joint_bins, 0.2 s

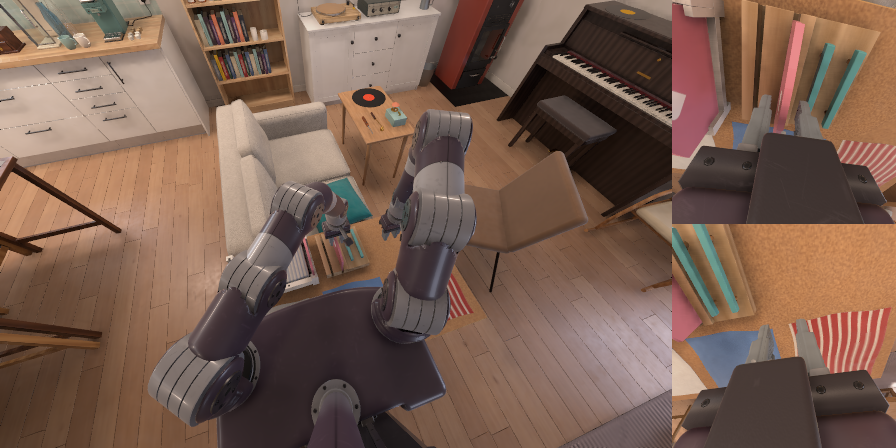R joints 28 39 27 108 2 8 -30, 348 -343 179, -1 1 -100, 0 -100 -1, 30. L joints -44 80 -13 81 1 33 43, 411 -150 131, -2 1 -100, 0 -100 -1, 31. Torso joints 846. Base. Camera 8 -24 947, 50 -16 -85, -30 -95 0

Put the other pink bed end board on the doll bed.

128 128 128 128 128 128 128 81 128 136 130 120 128 126 128 84 128 128 128 128
